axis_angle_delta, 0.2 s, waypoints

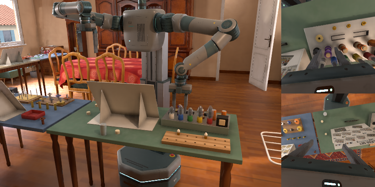R 513 -103 1236, 0 0 -100, 0 100 0, 128. L 318 453 877, -1 0 -100, -22 98 0, 55. Base. Camera 1522 1029 1394, -78 -56 -29, -58 81 -2

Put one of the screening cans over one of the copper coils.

right position: -0.2 -0.2 0.1; rotation: 0.25 -0.97 0.02 0.1
left position: -0.1 -0.1 0.3; rotation: 0.39 -0.92 0.04 0.1
base: 0.0 0.0 0.0
